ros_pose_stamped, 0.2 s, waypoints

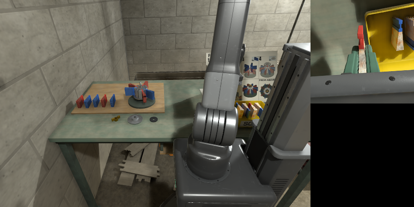R -107 -355 115, 1 0 -100, -100 7 -1, 11. Base. Camera 214 399 558, 4 -84 -54, -100 -3 -3
pose: {position: {x: -0.1073, y: -0.3552, z: 0.1154}, orientation: {x: -0.681, y: 0.733, z: -0.005, w: 0.002}}
gripper: {position: 0.0110}
base: {forward: 0.0000, left: 0.0000, turn_left: 0.000}

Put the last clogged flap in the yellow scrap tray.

pose: {position: {x: -0.1478, y: -0.3492, z: 0.1088}, orientation: {x: -0.703, y: 0.711, z: -0.001, w: 0.000}}
gripper: {position: 0.0001}
